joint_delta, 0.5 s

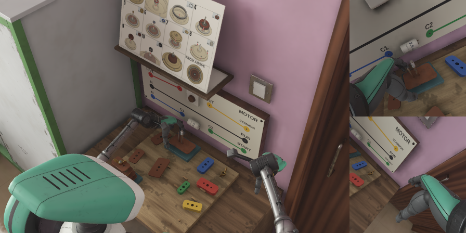R joints -10 118 22 115 91 -51 42, 506 -307 273, 0 0 -100, 100 0 0, 96, tips 15 -12 123, 21 106 124, 4 106 125, -13 107 122, -28 104 102. L joints 50 12 -19 69 34 -66 6, 672 118 72, -1 -26 -96, -98 21 -5, 76, tips 15 -1 124, 24 -93 126, 6 -92 125, -10 -40 66, -21 -39 59. Torso joints 254. Base. Camera -306 -464 1385, 60 35 -72, 48 -88 -3

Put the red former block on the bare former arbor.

R499500500500500500500500 L514508459459522544507482t500490500i500508500m500510500r500500500l501500501 B500500500
